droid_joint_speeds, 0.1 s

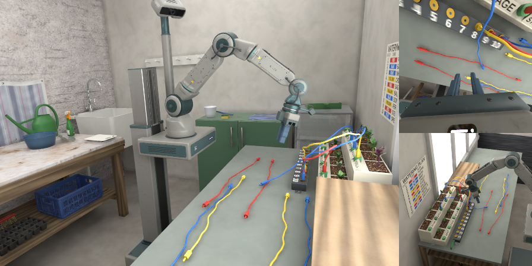R joints 9 41 12 90 -16 67 -17, 568 -37 169, -27 -13 -96, 45 -89 -1, 24. Torso joints 521. Base. Camera 718 -1151 472, -42 88 -23, 91 42 -6

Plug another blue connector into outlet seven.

[0.06, 0.34, -0.16, -0.29, -0.38, 0.41, -0.51, 0.78, -0.001, 0.000, 0.000, 0.00]
